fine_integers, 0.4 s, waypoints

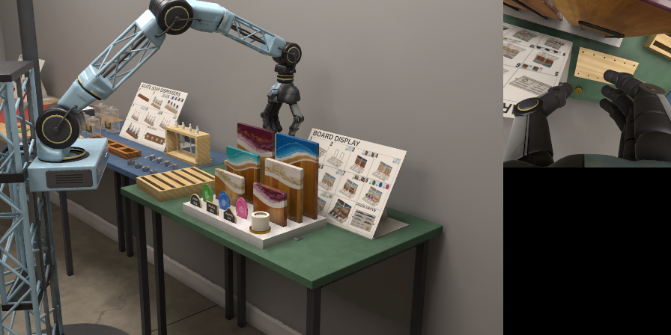R 808 206 261, -3 2 -100, -72 70 3, 52, tips 0 -39 176, 30 37 178, 0 37 178, -30 37 178. Base. Camera 459 -2060 812, 10 95 -29, 99 -10 0
80788,20620,26109,12149,-28789,-477,5233,0,-3894,17608,3034,3675,17783,0,3669,17784,-3034,3709,17774,0,0,0

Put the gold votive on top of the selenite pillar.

85456,27625,17061,12799,-28586,-476,5259,0,-3898,17616,3034,3707,17788,0,3655,17789,-3034,3740,17778,0,1,1
